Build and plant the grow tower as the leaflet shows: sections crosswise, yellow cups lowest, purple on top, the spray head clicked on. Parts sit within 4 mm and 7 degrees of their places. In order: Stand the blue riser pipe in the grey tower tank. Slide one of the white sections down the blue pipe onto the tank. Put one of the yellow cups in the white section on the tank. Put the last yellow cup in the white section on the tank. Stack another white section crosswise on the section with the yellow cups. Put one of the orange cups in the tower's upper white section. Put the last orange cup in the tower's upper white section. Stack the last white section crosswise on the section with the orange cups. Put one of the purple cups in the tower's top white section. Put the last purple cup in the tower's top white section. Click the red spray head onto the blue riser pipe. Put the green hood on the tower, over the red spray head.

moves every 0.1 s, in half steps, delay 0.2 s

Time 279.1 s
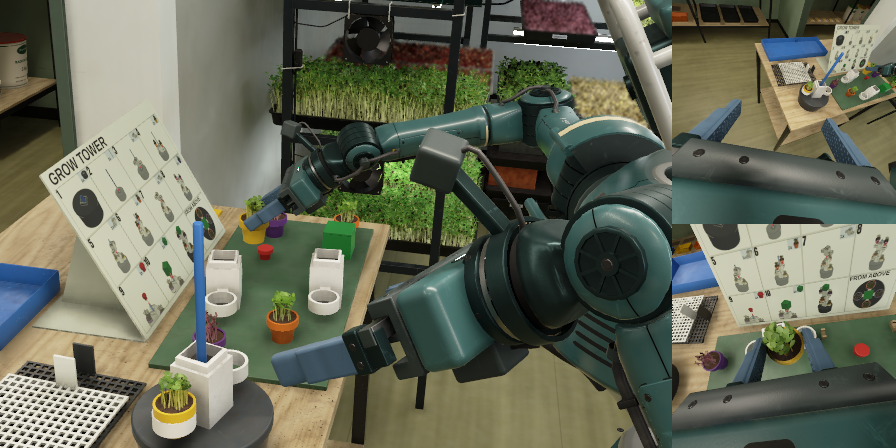C524 R469642567421562501501500600049e586598578 L503574373435556552563500578110e570603311

R499488381500470500500
R498488383498470499500
R499490384498470499500
R500490382500472500500
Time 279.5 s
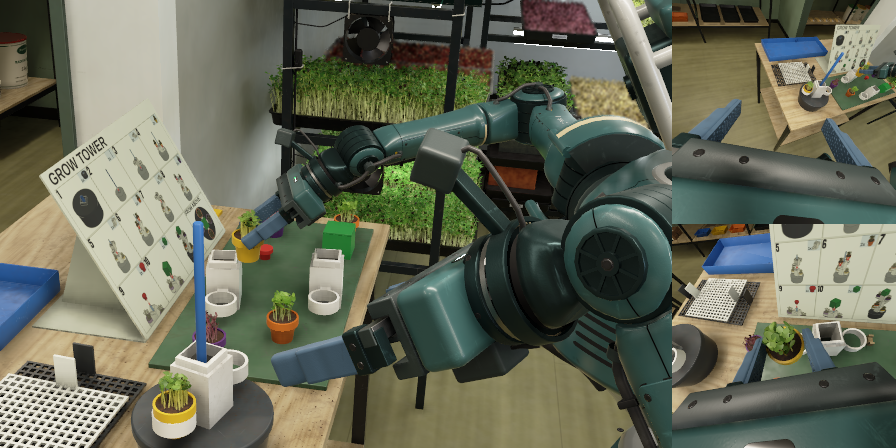C524 R469640543423562484480500598049e581596578 L503574373435556552563500578110e570603311

R500490382500472500500
R499488384500472500500
R500490382500470500500
R501490385500470500500e437484484
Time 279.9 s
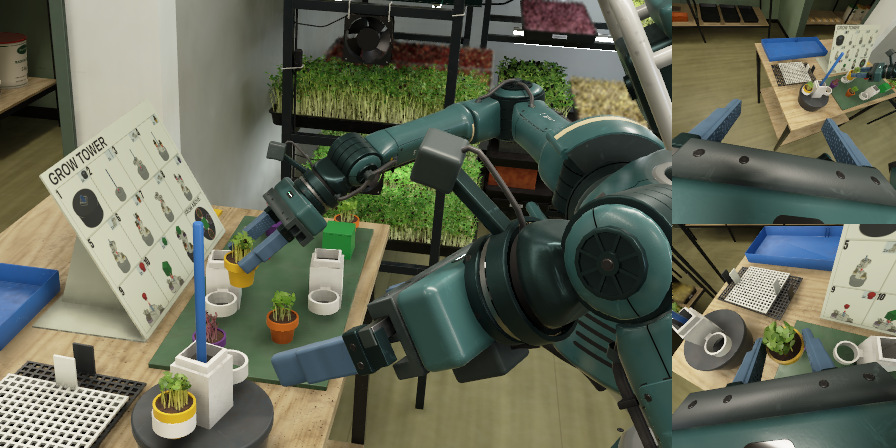C524 R469637518428562469460500592049e571595577 L503574373435556552563500578110e571603311

R502490388500472500500e431480478
R501492397499474502500
R502498409498478499500
R502504428498482499500
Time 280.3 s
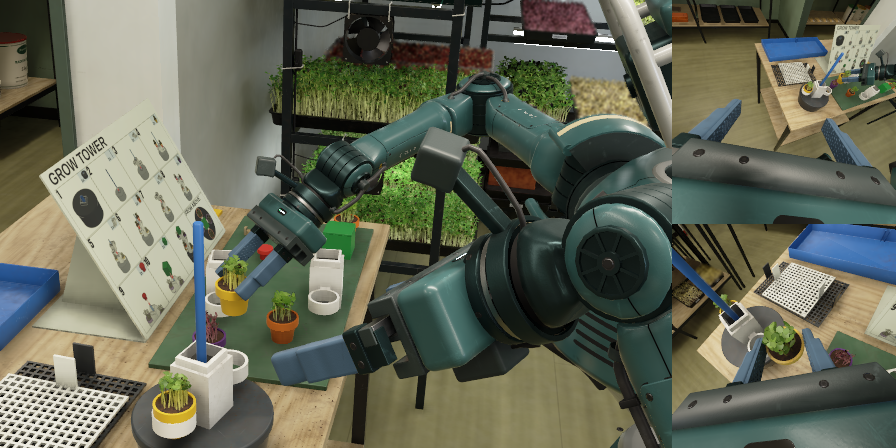C524 R469636495436562455443500582049e557592573 L503574373435556552563500578110e571603311

R501514449500488500500
R500524469500492500500
R501528487
R501526498
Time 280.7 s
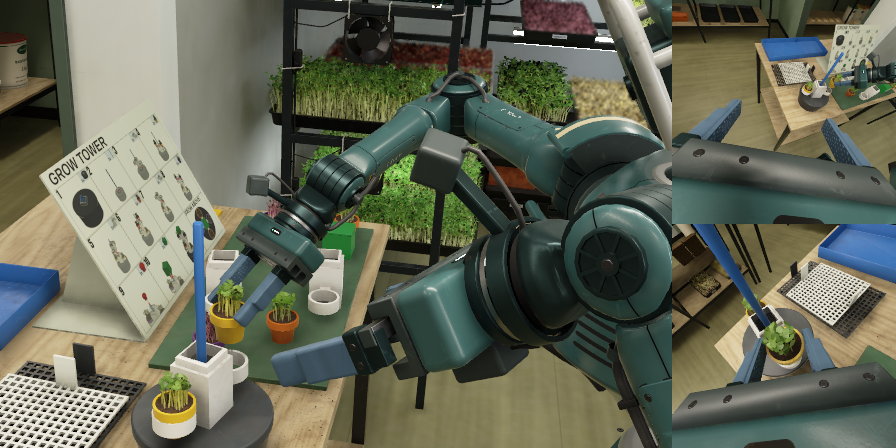C524 R469638483441562449435500576049e549592569 L503574373435556552563500578110e571603311

R502516501
R500506500
hold
hold
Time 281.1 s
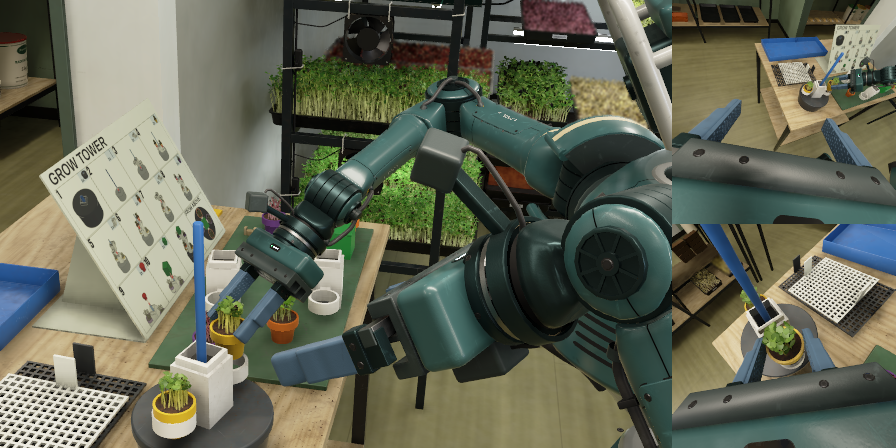C524 R469642483441562449435501576049e548593569 L503574373435556552563500578110e571603311

R500508500
R498518499
R498526499
R498528499
R500528500e494506499
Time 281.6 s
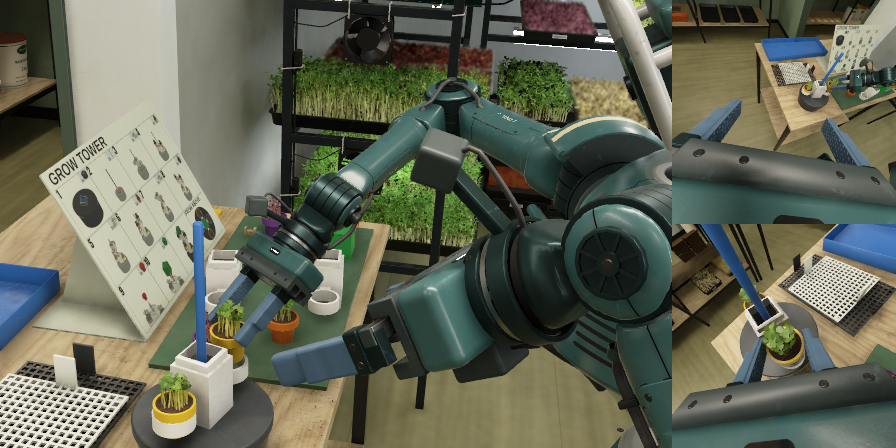C524 R469644483441562449435501576049e547594569 L503574373435556552563500578110e571603311

R500524500e495502497
R500518500
R500514500
R500508500
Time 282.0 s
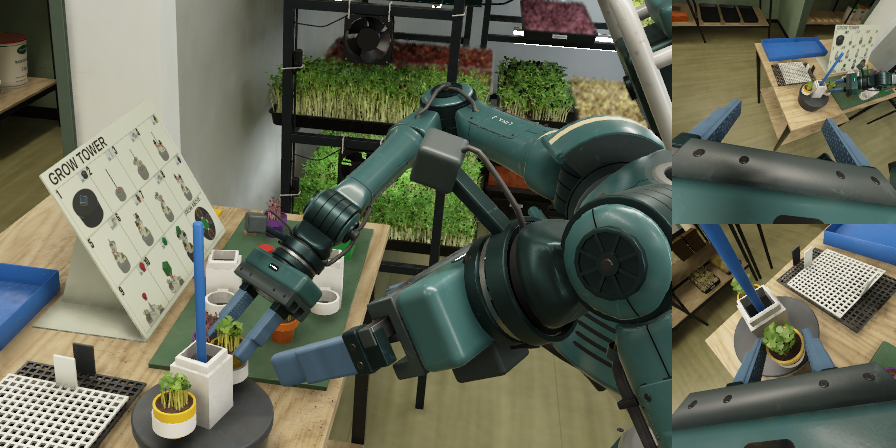C524 R469650483441562449435500576049e546595568 L503574373435556552563500578110e571603311

hold
hold
hold
R500500500500500500507
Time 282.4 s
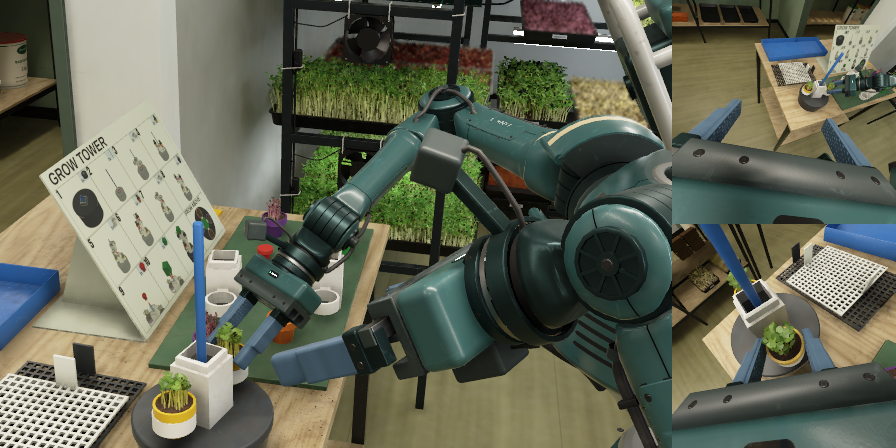C524 R469651483441562449435501576049e546596568 L503574373435556552563500578110e571603311

hold
hold
hold
R508492505
R519480514
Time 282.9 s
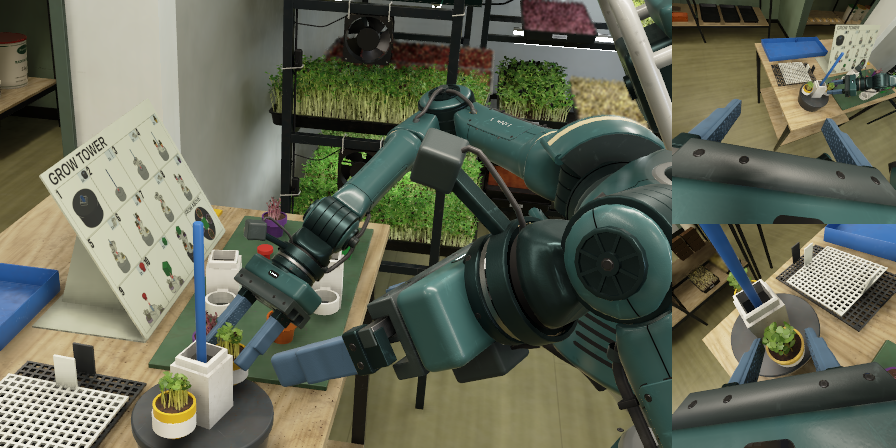C524 R469651483441562449435500576056e546596568 L503574373435556552563500578110e571603311

R529472530
R533470542500502500500
R530474561500508500512
R530480585499516502500
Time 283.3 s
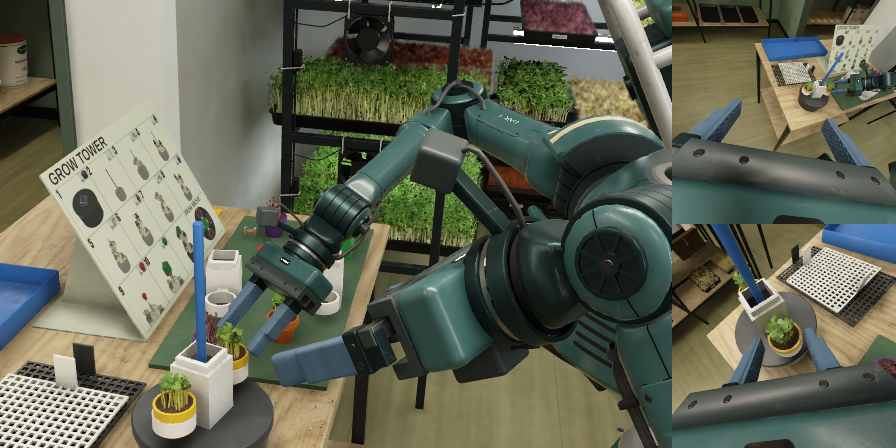C524 R474646488441562449435500576056e554594572 L503574373435556552563500578110e571603311

R526490601499522502500
R524496609499524502500
R519502613500526500500
R519504618500528500500
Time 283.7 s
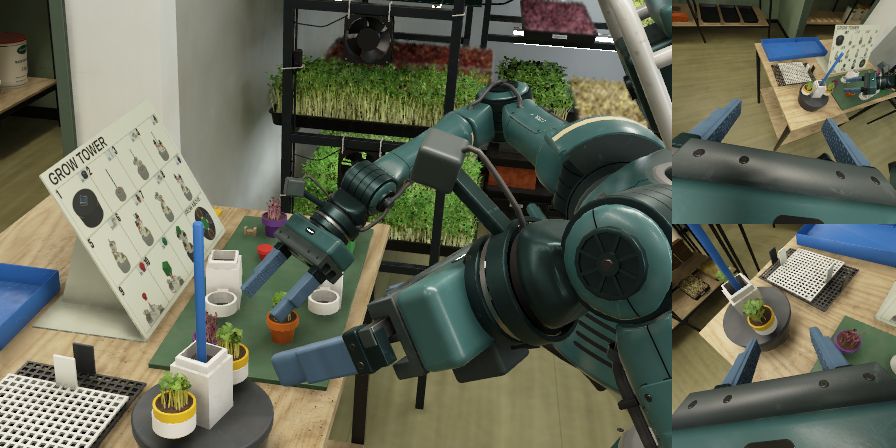C524 R480643508433561457446500584068e574596577 L503574373435556552563500578110e571603311

R519506618499528502500e588514496
R520506616499528502500
R520508616499528502500
R521510617501528503500
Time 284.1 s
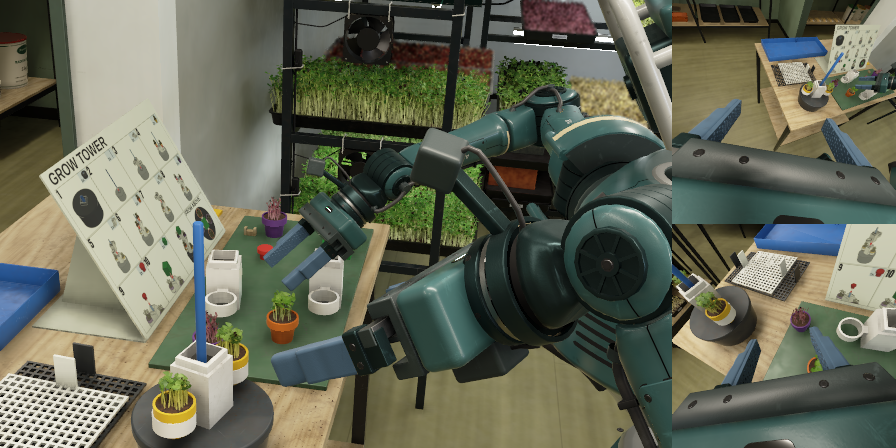C524 R484644532426560471464500593068e593598577 L503574373435556552563500578110e571603311

R527512616501528503500
R533516613501530503500e560510483
R539520600499528502500e558512482
R542524580499526502500
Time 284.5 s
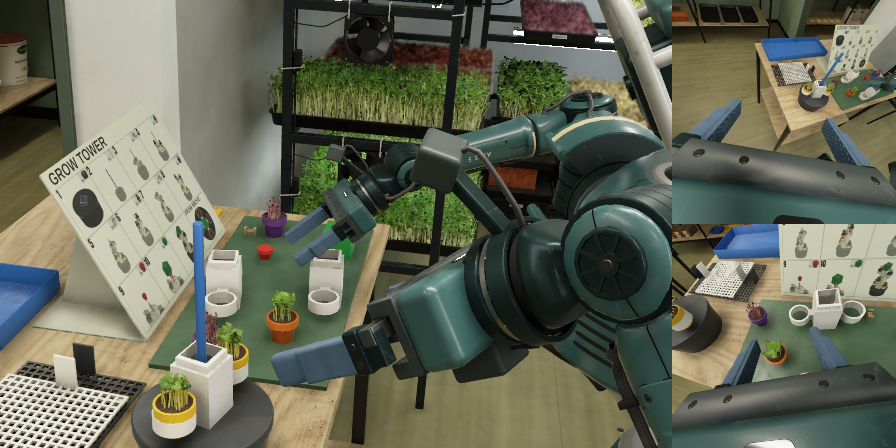C524 R489647556420559487484500599068e606599575 L503574373435556552563500578110e571603311

R547530560500522500500
R552534542502520501500
R549532528502516501500
R538524519500512500500
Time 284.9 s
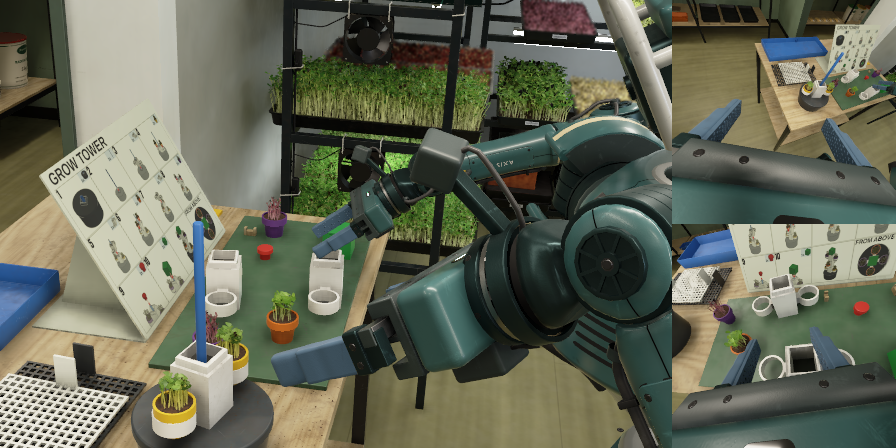C524 R499653570419558500500500600068e616601571 L503574373435556552563500578110e571603311

R523516512
R508508505500502500500
R502502501
hold
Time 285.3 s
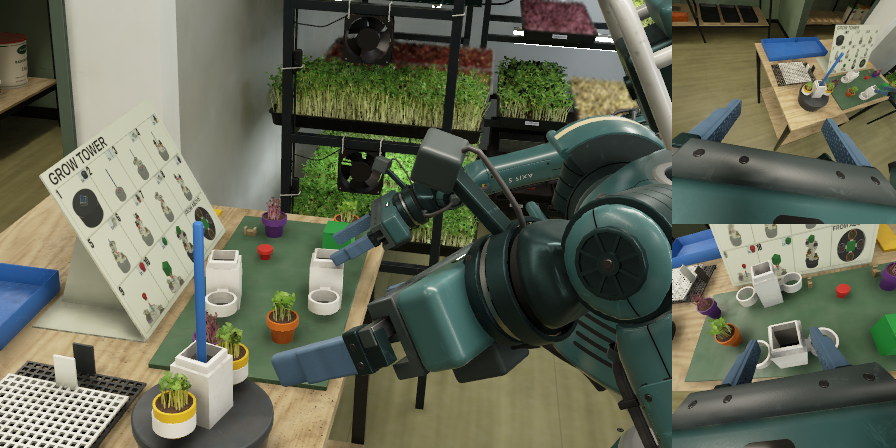C524 R505657573419558505506500600068e621603568 L503574373435556552563500578110e571603311

hold
R494510501
R487520502
R480530502
R480532502
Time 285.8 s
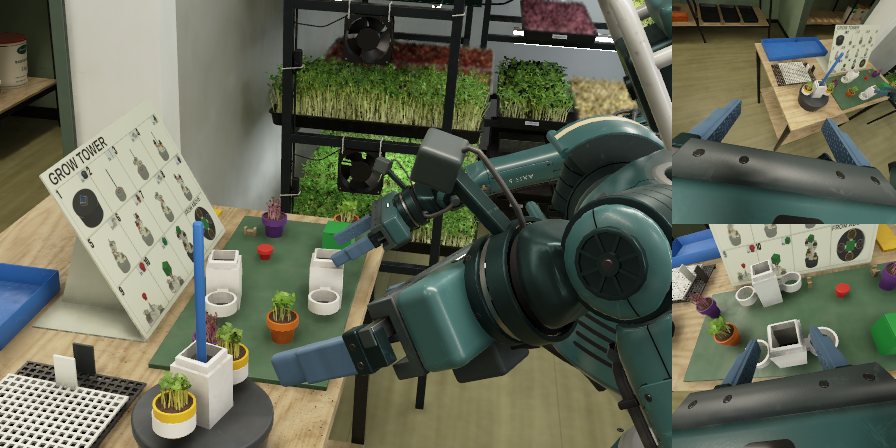C524 R504658573419558505506500600068e620604569 L503574373435556552563500578110e571603311

R480530502500502500500
R483526501
R487520502
R493514500
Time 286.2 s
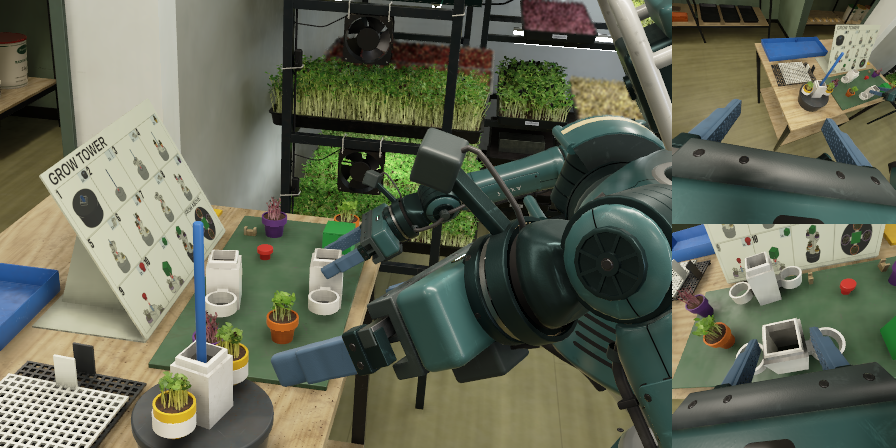C524 R500664573419558505506500600068e615609570 L503574373435556552563500578110e571603311

hold
hold
R500500500
R500500500500500500477
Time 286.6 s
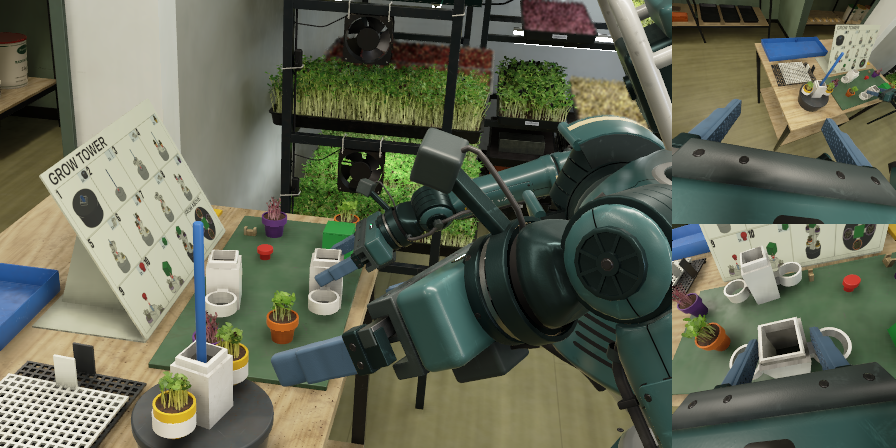C524 R498666573419558506507500600068e614610570 L503574373435556552563500578110e571603311

hold
hold
hold
hold
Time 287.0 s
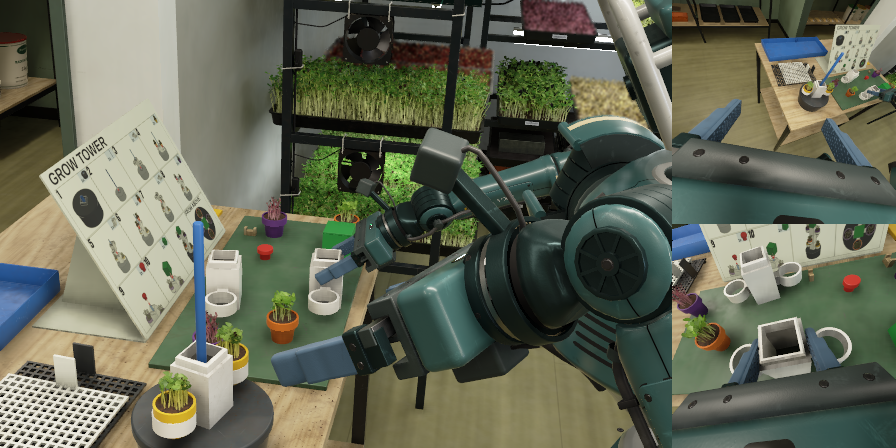C524 R498666573419558506507500600054e614610570 L503574373435556552563500578110e571603311

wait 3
R500480500
R500458500
R499442494500498500500
R496434488500496500500
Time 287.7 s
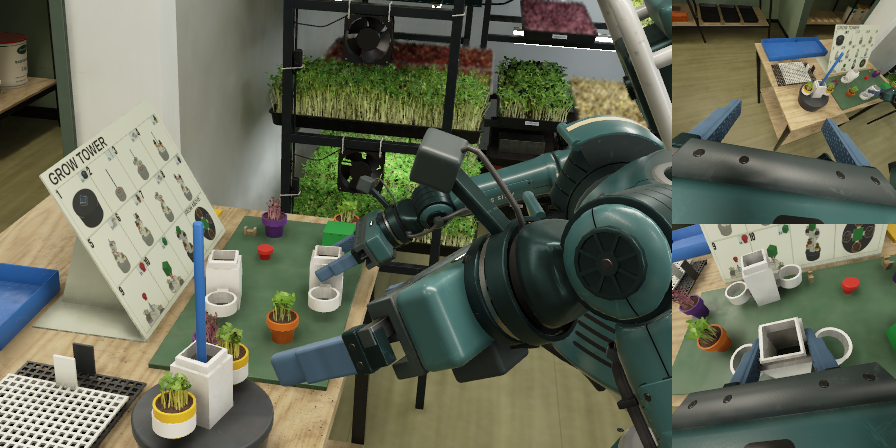C524 R498662573419558506507500600053e615608571 L503574374435556552563500578110e571603311

R489424469500488500500
R480418450500482500500e491478506
R474418432499476502500e486488508
R471420425499474502500e475496510
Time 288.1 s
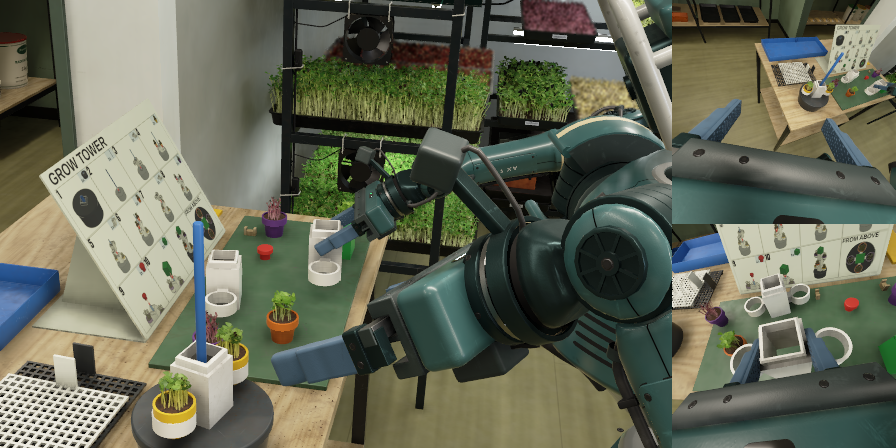C524 R496648567419559499499500600053e615602571 L503574373435556552563500578110e571603311

R471424418500472500500
R470426415502472501500
R469430414500470500500
R470428413499470502500
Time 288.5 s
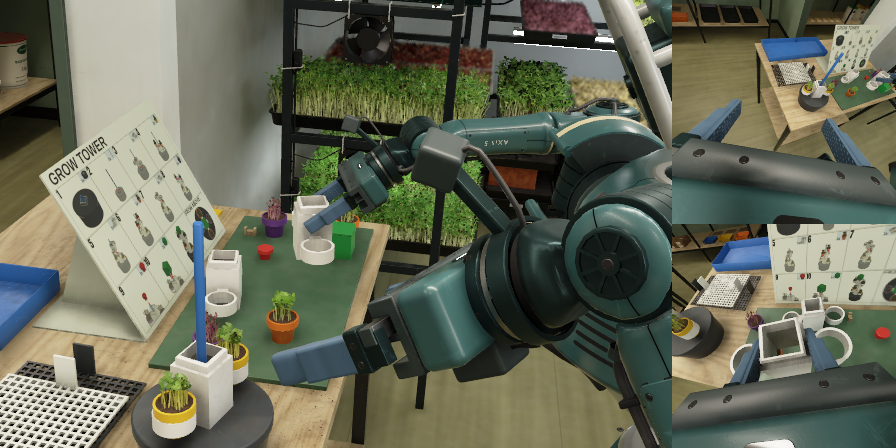C524 R490632551420558484480500598053e608600574 L503574373435556552563500578110e571603311

R469430414499470502500
R470432413500470500500
R468434412500470500500
R469436410499470502500
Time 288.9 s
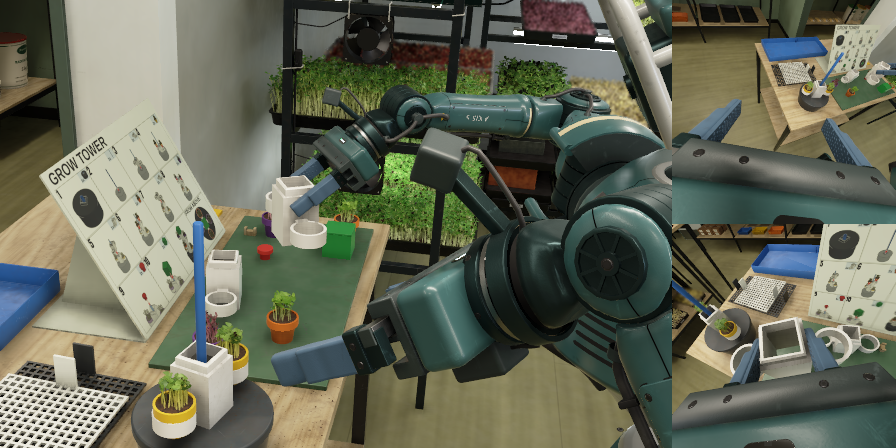C524 R484617532426558466459500591053e594598577 L503574373435556552563500578110e571603311

R469436410499470502500
R470438408500470500500
R470442408500472500500
R468444407500472500500
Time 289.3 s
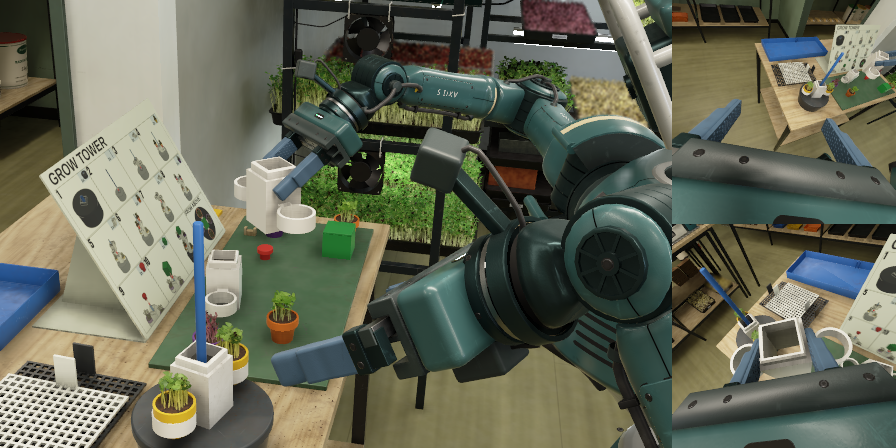C524 R478604513435558451440500580053e576593577 L503574373435556552563500578110e571603311

R468446407499470502500e406464472
R468446404499470502500e411456466
R469448405499472502500e412460459
R470450408500472500500e414466453
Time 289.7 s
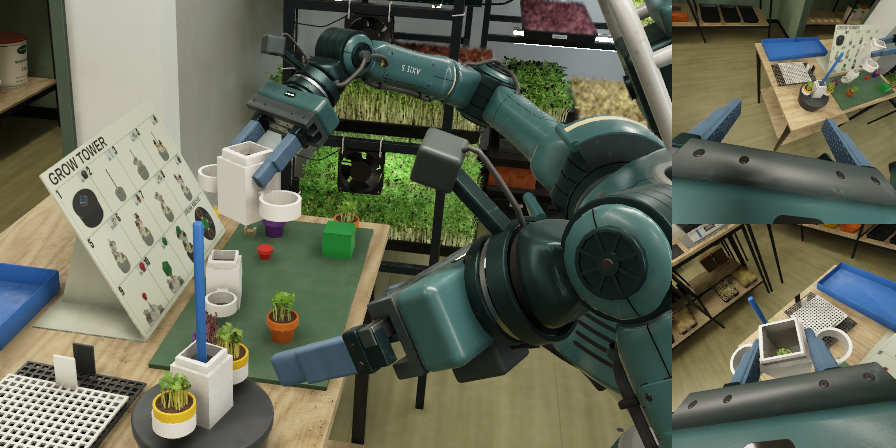C524 R471592493447558438424500565053e556586572 L503574373435556552563500578110e571603311

R471454414500472500500
R473460422500476500500
R478468437499482502500
R484476450499486502500
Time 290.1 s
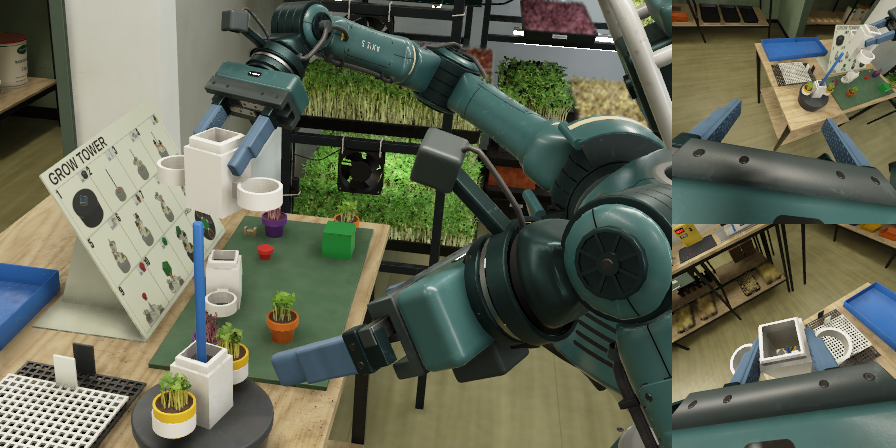C524 R466583475460558429413501549053e539579562 L503574373435556552563500578110e571603311

R491492469499490502500
R494506482500494500500
hold
hold
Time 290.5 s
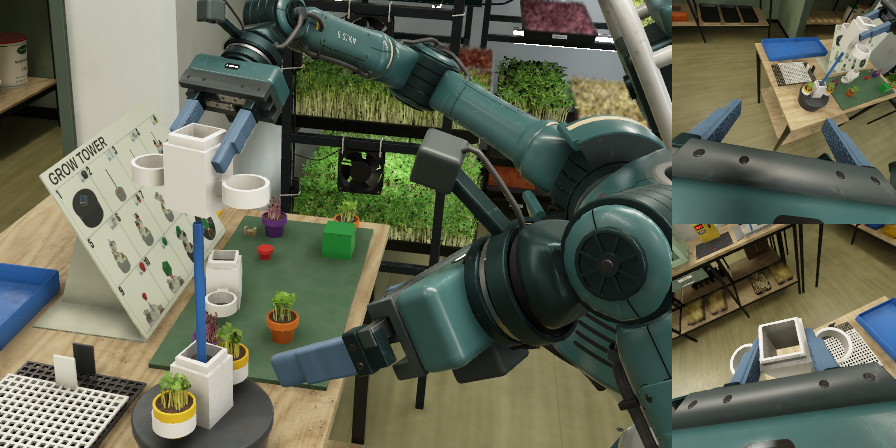C524 R463581467466557426409500542053e533578556 L503574373435556552563500578110e571603311

hold
R500514500
R501530498
R501550498
R500562500
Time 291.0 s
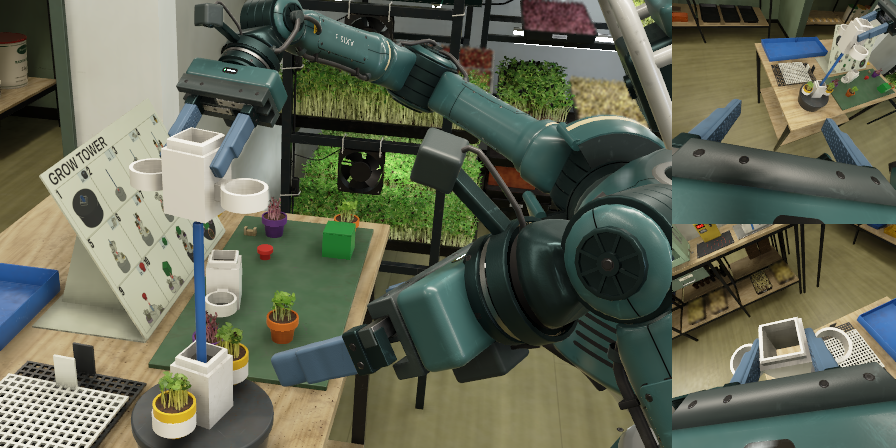C524 R463583467466558426409500542053e533579556 L503574373435556552563500578110e571603311

R500580500e507526511
R500592500e509528512
R500594500
R500594500
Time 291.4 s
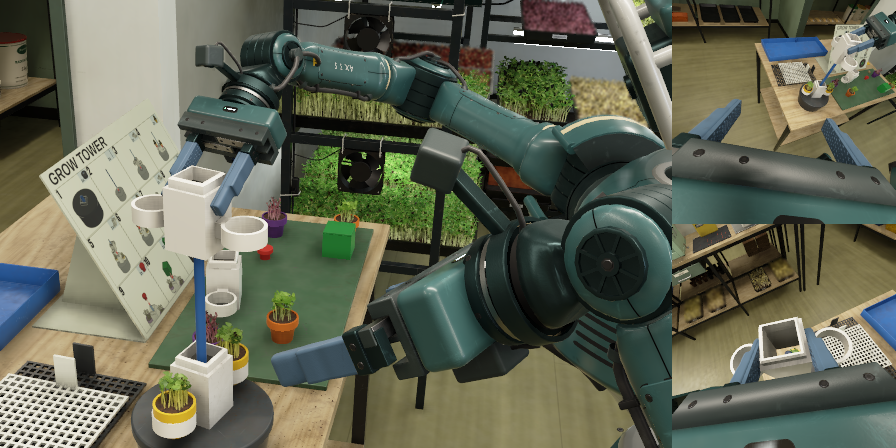C524 R463597467466558426409500542053e535585559 L503574373435556552563500578110e571603311

R500586500
R500572500
R502558501
R502548501
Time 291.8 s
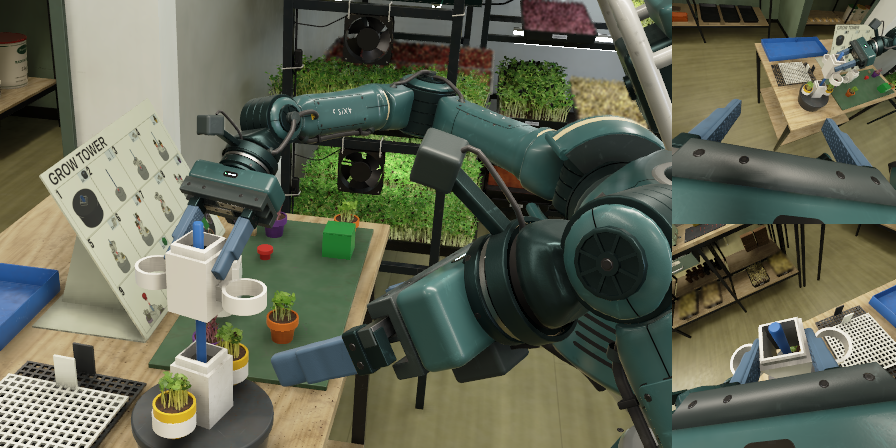C524 R463616467466557426409500542053e535592560 L503574373435556552563500578110e571603311

R502536501
R500524500
R500512500
hold
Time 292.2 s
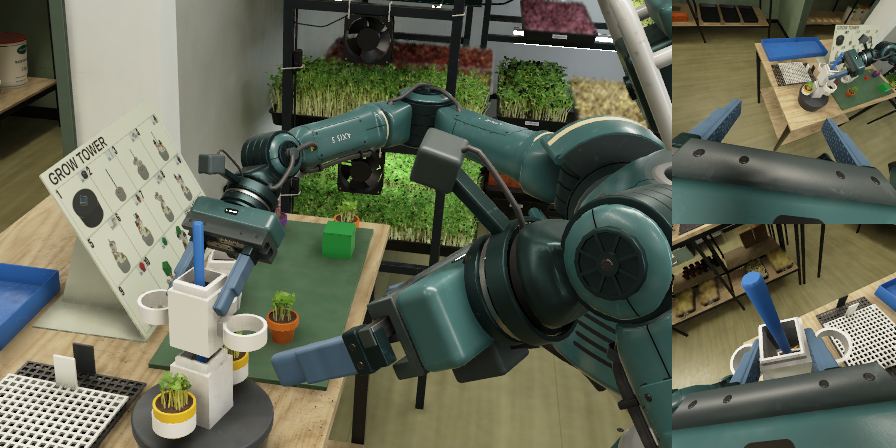C524 R463625467465558426409500542053e536595561 L503574373435556552563500578110e571603311

hold
R500500500
R498502499
R498506499
R500508500
R500510500
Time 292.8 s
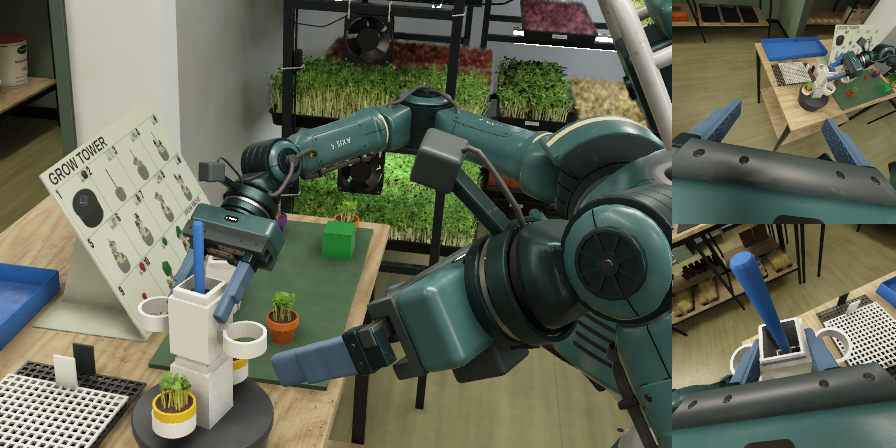C524 R463627467466558426409500542053e535595561 L503574373435556552563500578110e571603311

R500510500
R500510500
R500508500
R500510500
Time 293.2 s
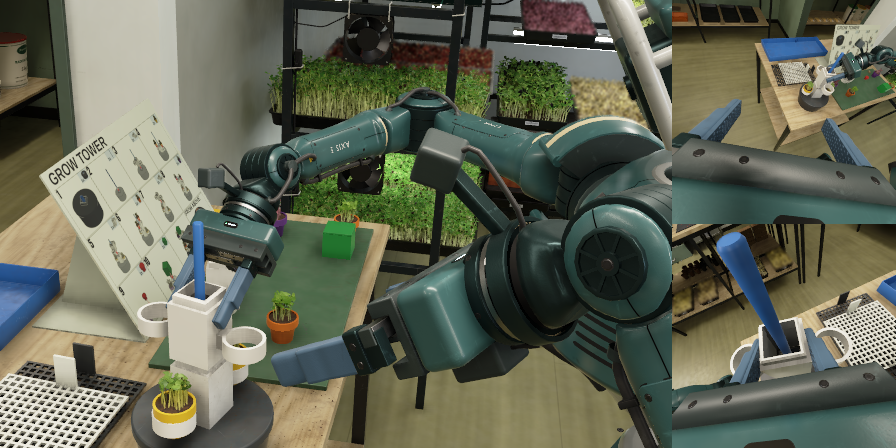C524 R463629467465558426409500542053e535596560 L503574373435556552563500578110e571603311

R500510500
R500508500
R500504500
hold
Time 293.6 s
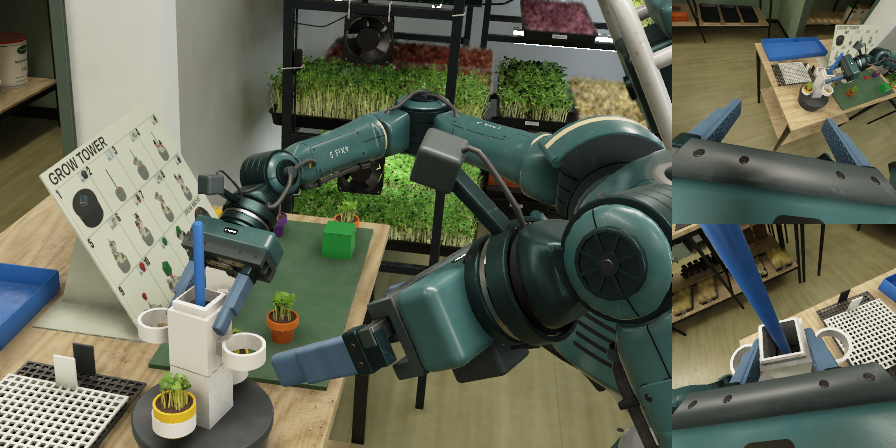C524 R463631467465558426409500542053e535597560 L503574373435556552563500578110e571603311

hold
R500500500
hold
hold
hold
R500500500500500500510
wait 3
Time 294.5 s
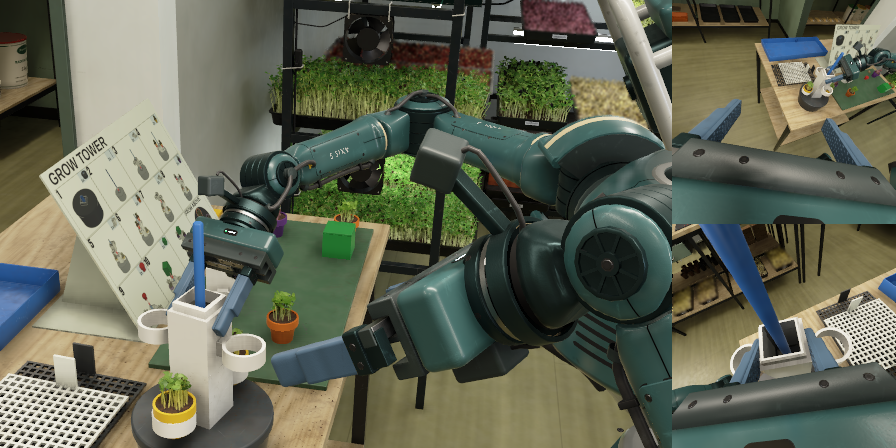C524 R463631467465558426409500542060e535597560 L503574373435556552563500578110e571603311

R503496507
R509488520
R516478536
R521472549500504500500
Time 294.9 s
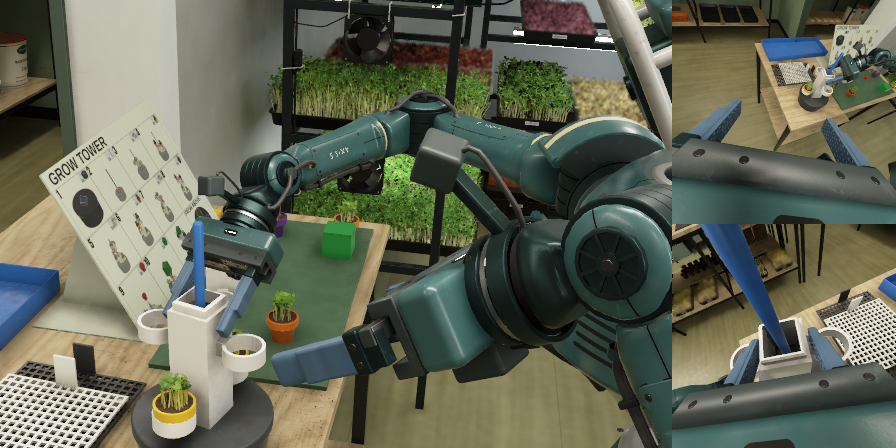C524 R463630468465558426409500542063e537597562 L503574373435556552563500578110e571603311

R523474561500512500500
R525486581501524498500
R525496593501532498500
R524504597503536499500
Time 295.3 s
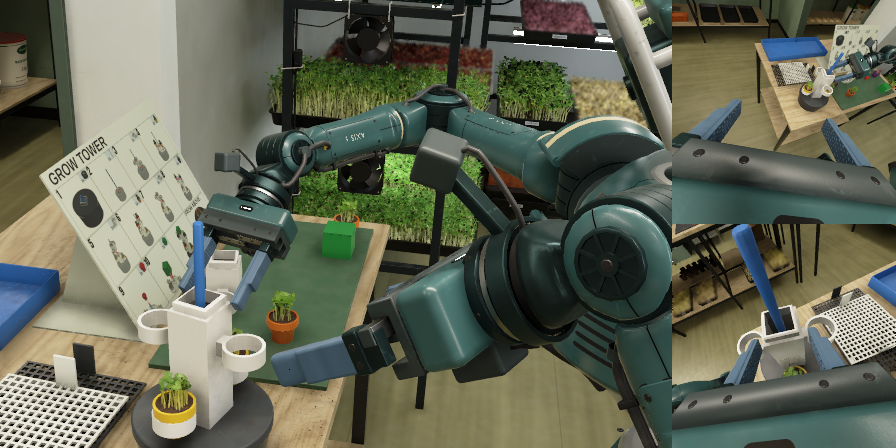C524 R467625479461558428412500548063e548595569 L503574373435556552563500578110e571603311

R522510594503536499500
R519512590501538498500
R519514590501538498500
R521514591501538498500
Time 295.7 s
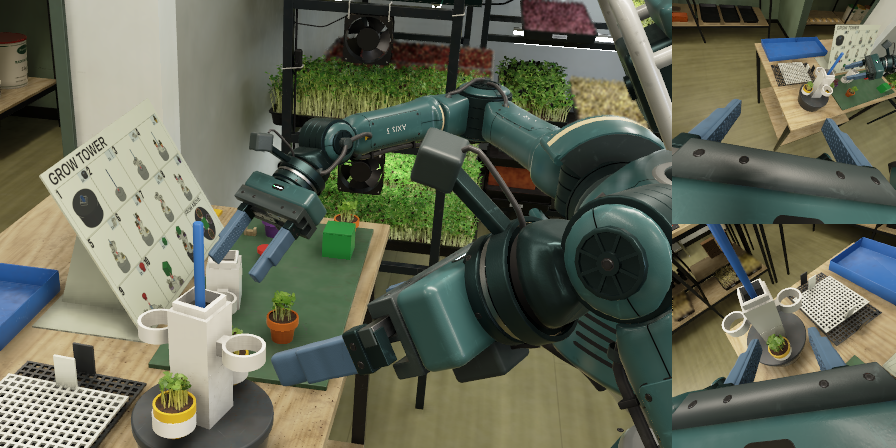C524 R472626499444559441427500569063e566595576 L503574373435556552563500578110e571603311

R520516593501538498500
R519514590501538498500
R519514590502538497500
R521514591502538497500
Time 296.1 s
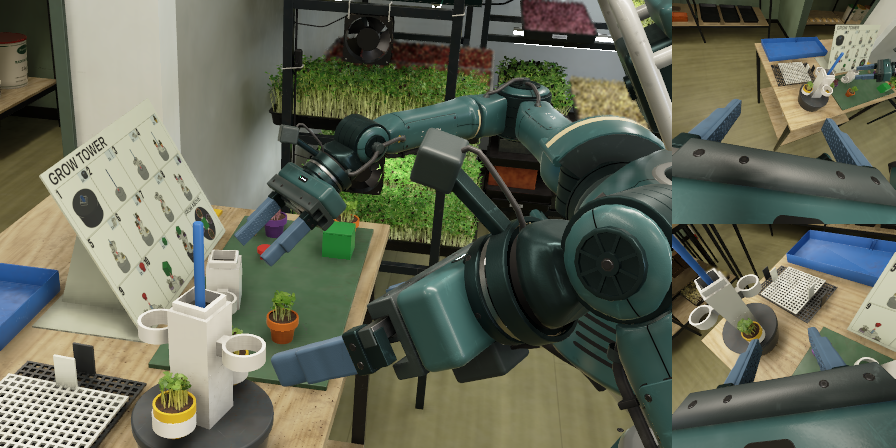C524 R476629518431560459449500586063e581595578 L503574373435556552563500578110e571603311

R523514592501538498500e556506497 Le500502500
R523516592499538497500
R522514589499538497500
R523516592501538498500
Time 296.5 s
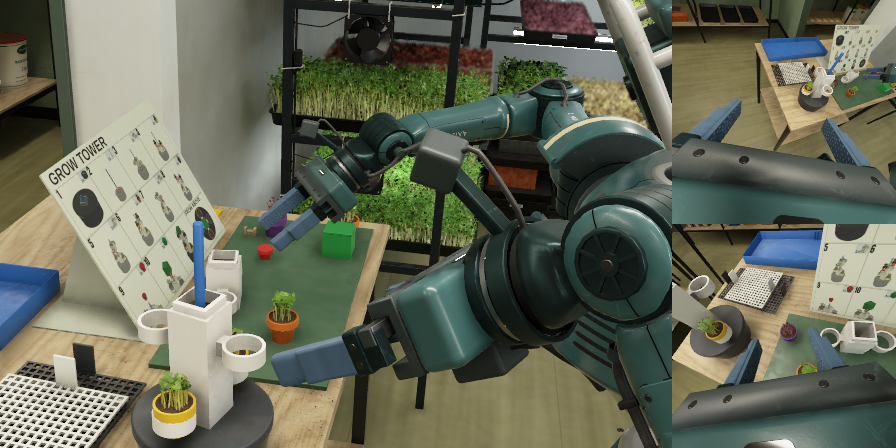C524 R481632537424561480474500597063e593596577 L503574373435556552563500578110e571603311

R524514590501538498500
R525514593501540498500
R525514593499540497500e530508490
R526516591499538497500
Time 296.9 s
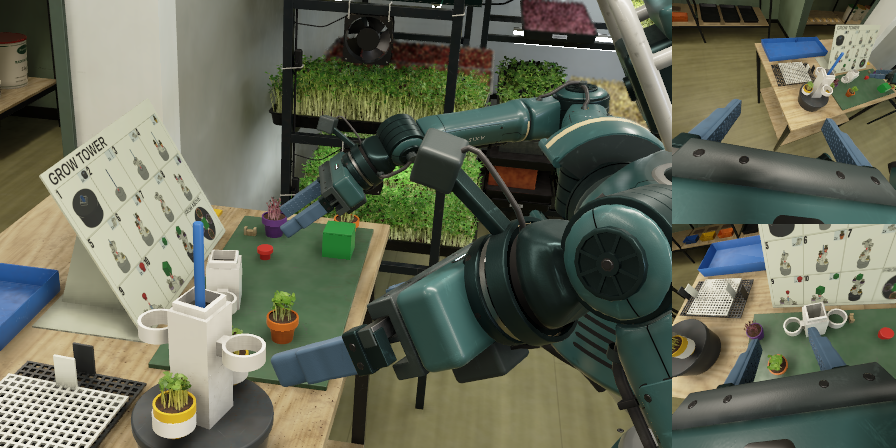C524 R485635556422562501501500600063e601595576 L503574373435556552563500578110e570603311

R527514592499538497500
R527514590501538498500
R526516587501540498500
R525516584499540497500
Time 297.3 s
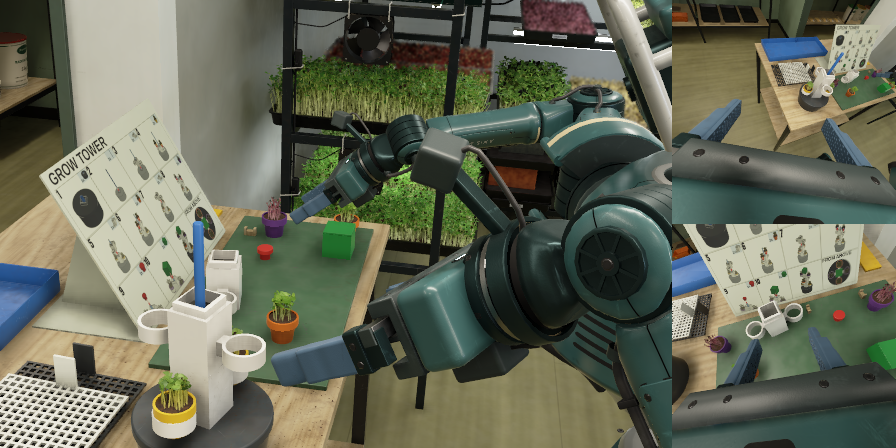C524 R491638575426564522529501596063e606596575 L503574373435556552563500578110e570603311

R526516582499538497500
R526516582499538497500
R525518577498538499500e490506501
R524518571498538499500e486508503
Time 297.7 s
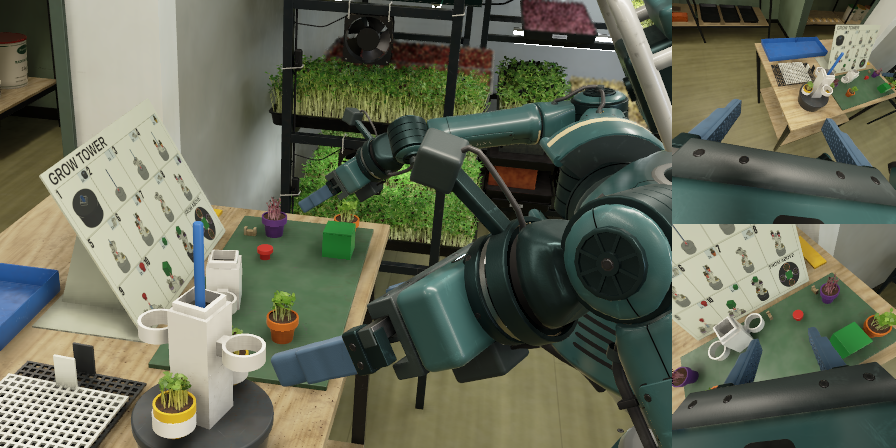C524 R496642593436565541554500584063e606596575 L503574373435556552563500578110e570603311

R523518569500538500500e483506504
R523520566501538498500e478504505
R523522561499538497500
R522522556498538499500
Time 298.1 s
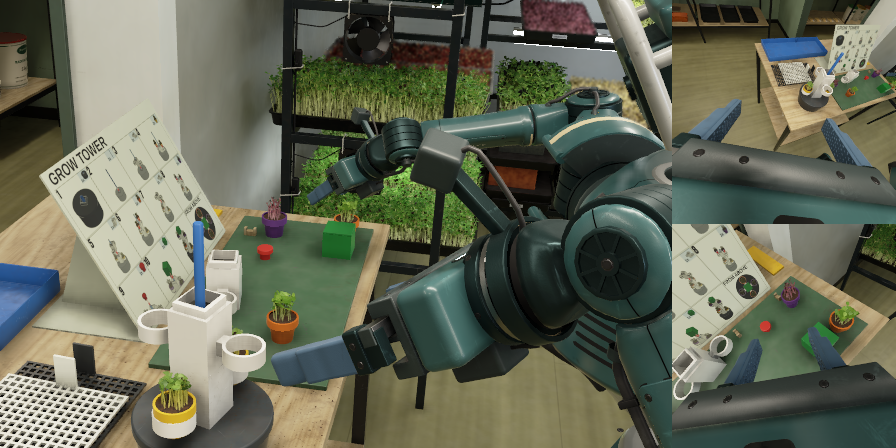C524 R501646608450566556575501566063e602597576 L503574373435556552563500578110e571603311

R523524554498540499500
R520524548498540499500
R519524542498538499500
R518526539498536499500
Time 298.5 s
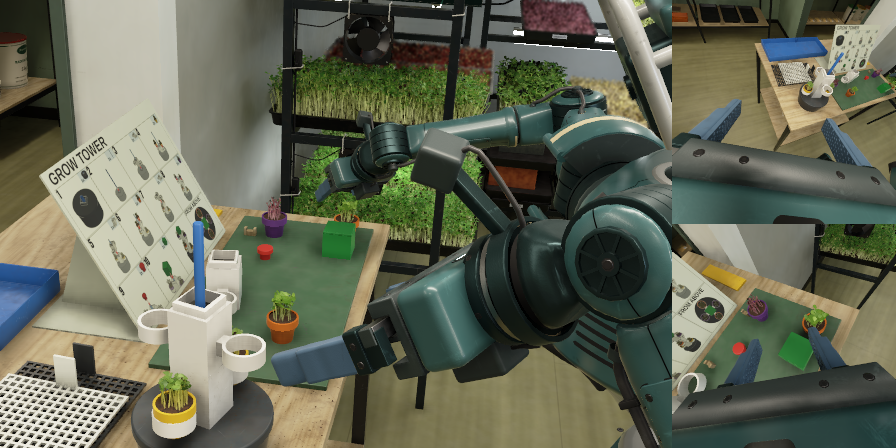C524 R505650620468567567590501543063e595597577 L503574373435556552563500578110e571603311

R516524536498532499500
R514520530498528499500
R513516525500524500500
R510510518500518500500
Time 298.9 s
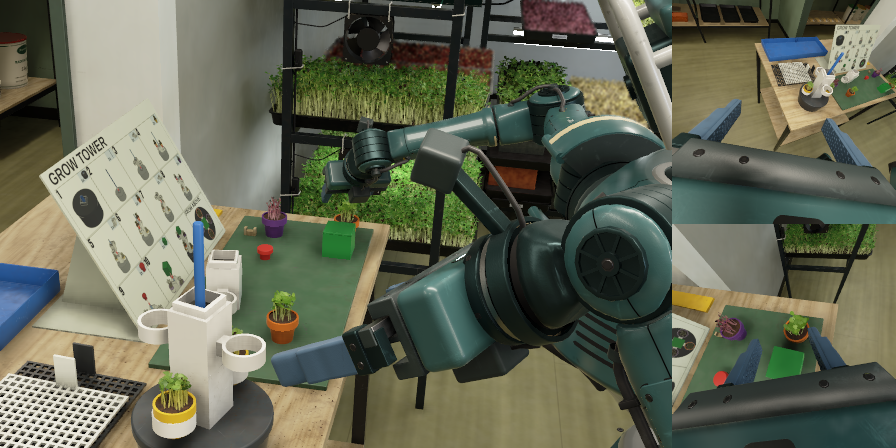C524 R509655627486568572598500519063e588597578 L503574373435556552563500578110e571603311

R505506510500512500500
R501504506
hold
R500500500
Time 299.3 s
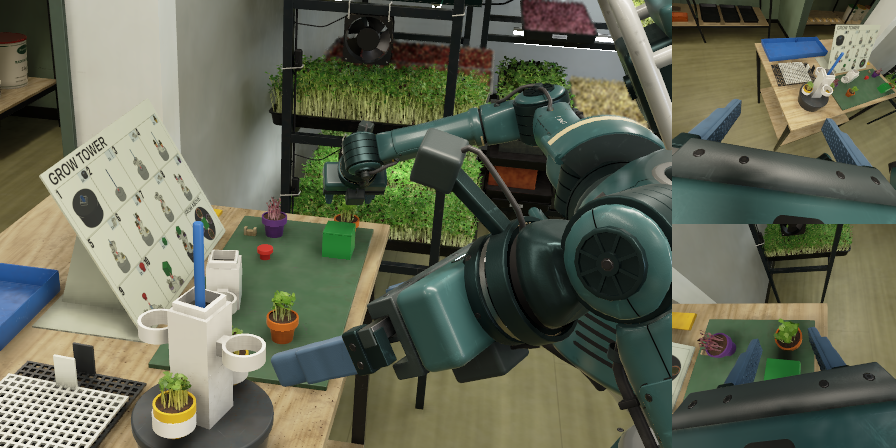C524 R511658631494568573600500508063e584597578 L503574373435556552563500578110e571603311

hold
R501504503
R501516510
R502530515
R502540520
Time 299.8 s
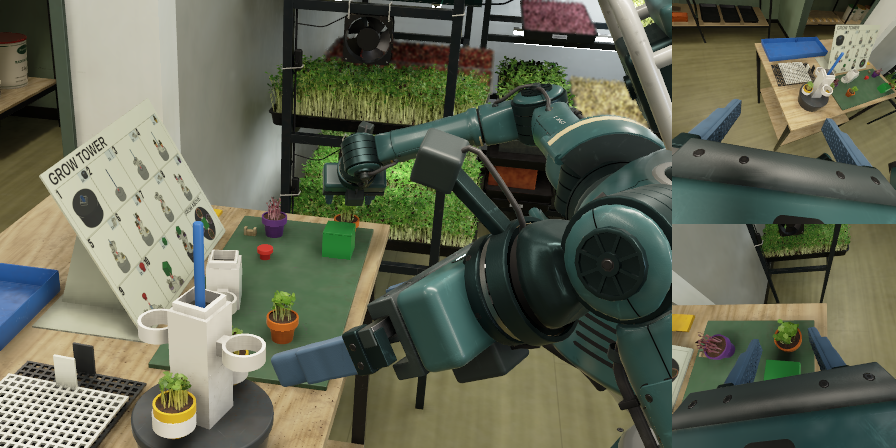C524 R511659632494568573600501507063e584597578 L503574373435556552563500578110e571603311

R500542523
R499540521
R499532516
R500524512
